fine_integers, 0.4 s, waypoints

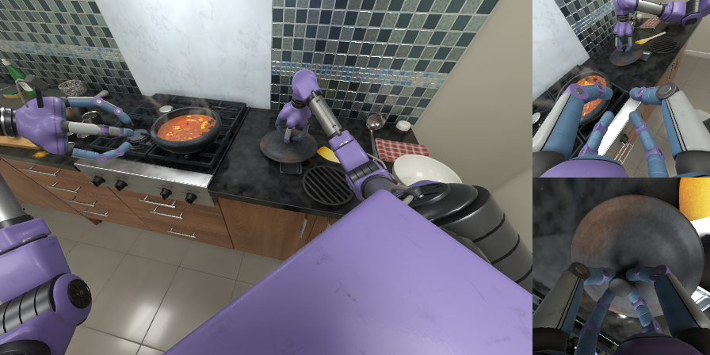R 630 -559 50, 19 -2 -98, -53 84 -12, 34, tips 0 -29 178, 25 0 178, 1 25 178, -28 1 178. L 671 29 287, 2 -86 -50, -87 -26 41, 49, tips 0 35 179, 35 0 179, 0 -34 179, -35 0 179. Camera 84 -45 604, 54 -37 -76, -57 -82 0
63018,-55924,4975,-8412,28403,-1069,3397,0,-2856,17817,2522,42,17824,85,2501,17822,-2812,88,17845,67077,2915,28739,18724,-10904,6471,4944,0,3469,17874,3480,21,17910,-18,-3435,17860,-3479,-8,17898

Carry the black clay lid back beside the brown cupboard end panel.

62369,-58509,8929,-8402,28350,-1175,1794,0,-1461,17126,506,40,16718,-118,475,16706,-508,-11,16645,67049,2945,28758,18722,-10905,6474,4975,0,3480,17874,3521,20,17907,-18,-3476,17939,-3493,-7,17894
